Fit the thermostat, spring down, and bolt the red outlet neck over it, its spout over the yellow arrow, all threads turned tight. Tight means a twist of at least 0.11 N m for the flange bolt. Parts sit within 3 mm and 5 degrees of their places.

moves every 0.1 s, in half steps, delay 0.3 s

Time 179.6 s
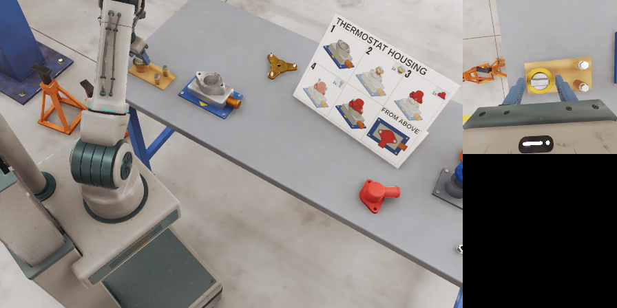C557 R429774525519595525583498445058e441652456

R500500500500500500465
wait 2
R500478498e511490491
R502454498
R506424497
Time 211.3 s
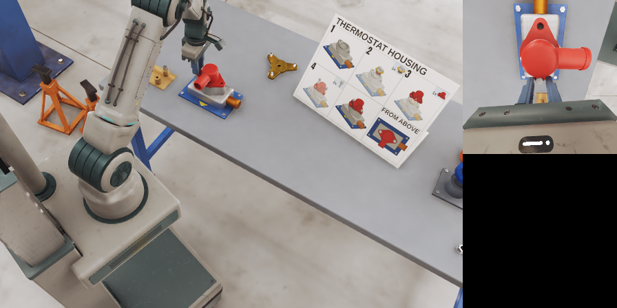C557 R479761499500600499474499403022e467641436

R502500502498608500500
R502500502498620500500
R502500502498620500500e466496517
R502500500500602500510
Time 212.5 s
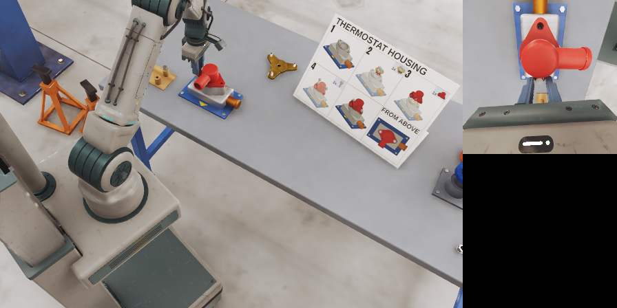C557 R479761499500600499474499403022e467641436

R500502502498608500500
R500502502500618500500e465496515
R500502502500620500500
R500502502498604500510
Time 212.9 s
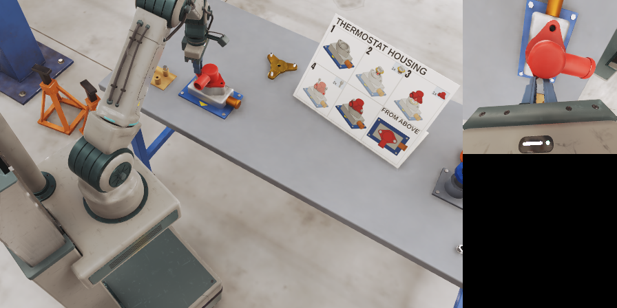C557 R479761499500600499456499410012e465641437

R500502500500524500500
R500500500500438500500
R500498496502392500500
R498498498502384500500e542504482
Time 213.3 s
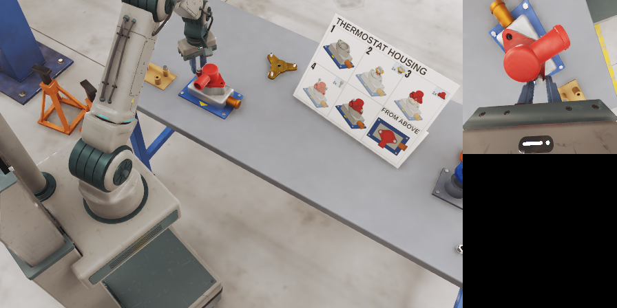C557 R479761500500600499413499451022e460641440

R498500496500384500500
R500500496500398500478
R500500500500476500500
R500500502500562500500
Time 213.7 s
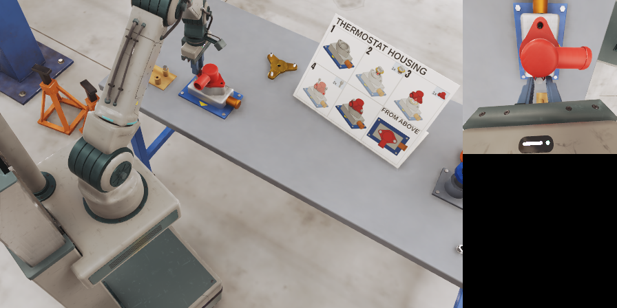C557 R479761499500600499474499403022e468641436

R500500502498608500500
R500500502498616500500e467496515
R502502502500618500500
R502502500500602500510
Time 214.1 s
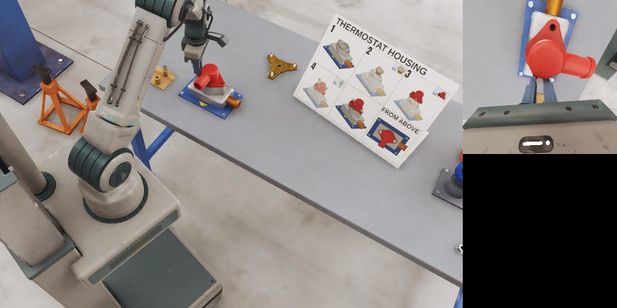C557 R479761500500600499455499411012e465641438

R500500500500524500500
R498500498500438500500
R500498496500392500500
R498500496500384500500e540506482
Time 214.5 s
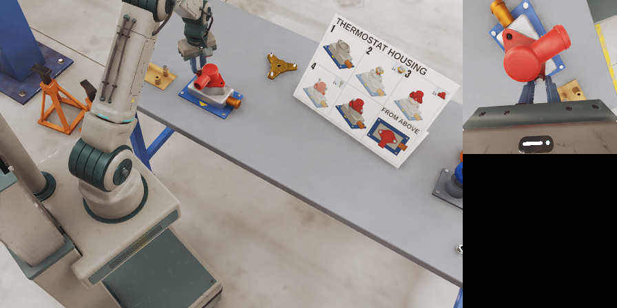C557 R479761500500600499413499451022e460640440

R498500498502384500500
R502500498502398500478
R502498498500476500500
R500500500498560500500
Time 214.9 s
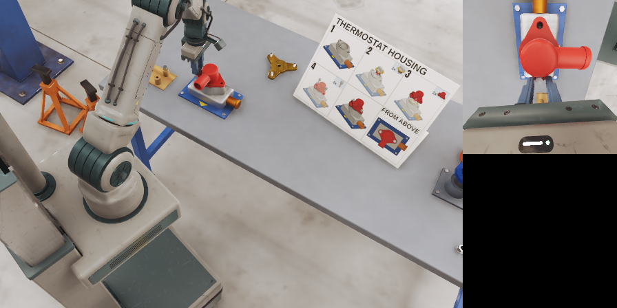C557 R479761499500600499474499403022e468642436

R500500502498608500500
R500500502498618500500e465496515
R502500502500620500500
R502502500500602500510
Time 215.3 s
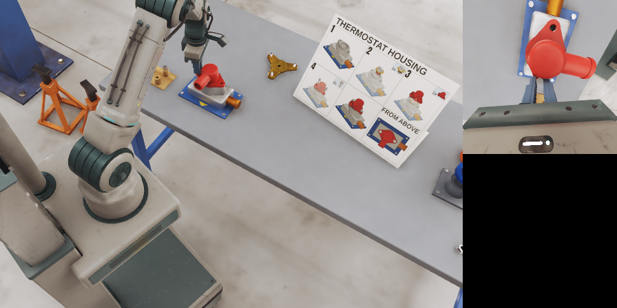C557 R479761499500600499456499410012e465641438

R500500500500524500500
R498500500500440500500
R500498498500394500500
R498500496500382500500e542504482
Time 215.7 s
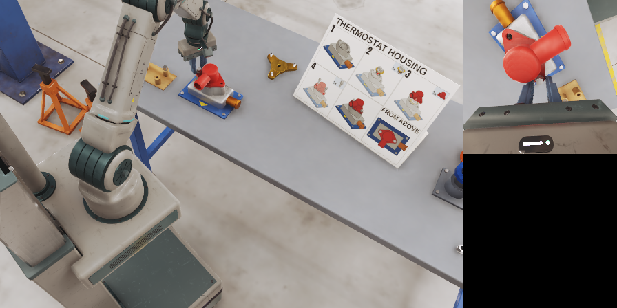C557 R479761500500600499413499451022e460641440

R498498496502382500500
R500498496502392500500
R500498498500430500500
R500500500500472500500
